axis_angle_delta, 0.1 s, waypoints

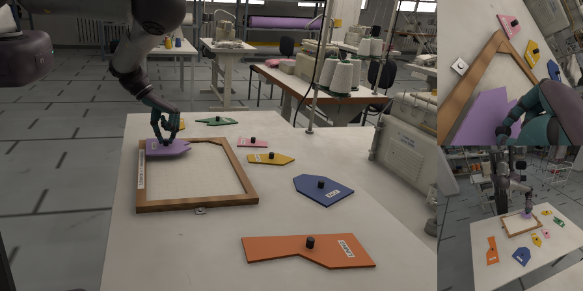R 422 101 50, -4 -32 -95, 99 -14 0, 3, tips 15 33 124, 16 57 125, 7 44 69, -10 40 61, -20 39 55. Base. Camera 310 -785 427, 27 87 -40, 96 -27 4

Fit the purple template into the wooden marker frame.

position: 0.2 0.1 -0.4; rotation: -0.57 -0.13 0.81 1.4; gripper: 0.0; thumb: 0.1 1.1 -0.3; index: 0.2 -1.1 -0.4; middle: 0.0 0.0 0.0; ring: 0.0 0.0 0.1; little: 0.1 0.0 0.0
base: 0.0 0.0 0.0
